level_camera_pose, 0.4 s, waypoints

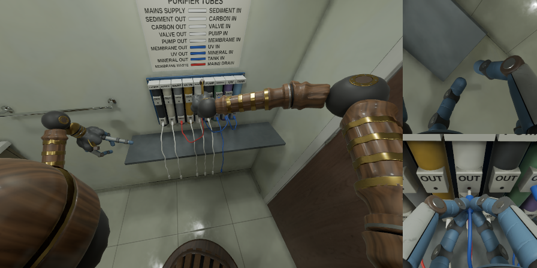R -4 430 709, -11 46 88, 75 62 -23, 8, tips 0 -13 179, 13 0 179, 0 15 180, -15 0 180. L -531 609 510, 21 94 28, 7 27 -96, 24, tips 0 22 179, 146 0 158, 0 -22 179, -146 0 157. Base. Head 15 44. Camera 1587, 0 70 72, 100 0 0
R499608427489546588575562477008t500500500i500500500m500500500r500500500 L367652378521594528507527404024t500500500i500500500m500500500r500500500 B500500500 E500500

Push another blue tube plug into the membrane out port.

R498607430489546588575562477000t500520487i470500479m500469479r531500479 Lm500499500r501500500 E499500
